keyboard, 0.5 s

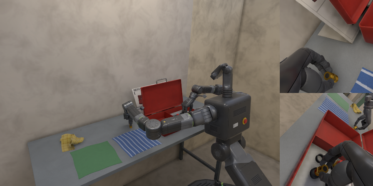R 385 701 1414, 0 100 -3, -88 -1 -48, 12, tips 15 32 124, 25 58 126, 6 60 125, -10 43 56, -22 41 51. L -82 742 1345, 1 100 0, 8 0 -100, 13, tips 15 -31 124, 24 -59 125, 6 -60 125, -10 -42 56, -22 -42 51. Base. Camera 782, 0 34 94, 100 1 0

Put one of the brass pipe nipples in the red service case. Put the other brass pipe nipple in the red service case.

R> d1 f5 w1 j1 x12 L> x13 thumb -1 1 0 middle 0 1 0
